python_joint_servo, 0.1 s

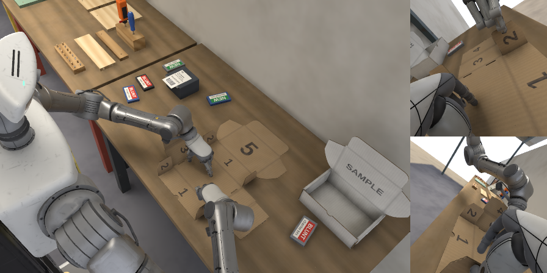R joints 18 54 -45 122 82 -43 -41, 452 -133 67, 3 30 -95, 12 95 30, 10, tips 17 32 122, 18 70 124, 7 47 80, -11 43 72. L joints 33 29 -53 101 53 -58 -16, 557 21 17, 1 -1 -100, -28 96 -1, 64, tips 9 6 134, 16 -103 136, 7 -47 77, -11 -44 68. Torso joints 795. Base. Camera 61 -603 1176, 41 49 -77, 79 -61 3
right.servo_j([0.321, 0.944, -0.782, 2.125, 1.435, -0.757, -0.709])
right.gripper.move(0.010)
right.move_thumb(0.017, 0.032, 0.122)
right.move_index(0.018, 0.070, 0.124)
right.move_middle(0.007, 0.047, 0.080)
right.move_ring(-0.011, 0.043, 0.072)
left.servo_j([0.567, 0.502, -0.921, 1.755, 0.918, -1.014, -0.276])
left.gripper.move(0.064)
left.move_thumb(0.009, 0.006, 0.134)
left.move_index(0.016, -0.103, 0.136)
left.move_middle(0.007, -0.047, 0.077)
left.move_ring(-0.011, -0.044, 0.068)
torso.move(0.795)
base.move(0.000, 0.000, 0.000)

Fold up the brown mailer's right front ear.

right.servo_j([0.349, 0.865, -0.847, 2.117, 1.262, -0.789, -0.579])
right.gripper.move(0.009)
right.move_thumb(0.017, 0.033, 0.122)
right.move_index(0.017, 0.070, 0.123)
right.move_middle(0.007, 0.047, 0.081)
left.servo_j([0.558, 0.500, -0.923, 1.737, 0.929, -0.994, -0.298])
left.gripper.move(0.049)
left.move_thumb(0.010, -0.011, 0.136)
left.move_index(0.017, -0.091, 0.138)
left.move_middle(0.007, -0.047, 0.075)
left.move_ring(-0.011, -0.044, 0.066)
